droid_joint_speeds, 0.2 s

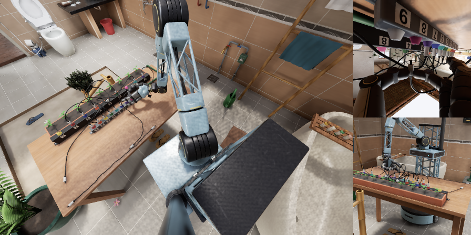R joints 23 50 8 122 -73 -68 -86, 724 79 115, 59 78 -24, -80 60 -3, 6, tips 0 -18 159, 30 94 176, 0 11 159, -30 95 176. Torso joints 496. Base. Camera -6 164 830, 39 -30 -87, -61 -79 0

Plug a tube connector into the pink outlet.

[-0.04, 0.18, -0.02, -0.09, 0.02, -0.02, 0.00, 1.00, 0.000, 0.000, 0.000, 0.000, 0.000, 0.000, 0.000, 0.000, 0.000, 0.000, 0.000, 0.000, 0.002, 0.000, 0.000, 0.00]
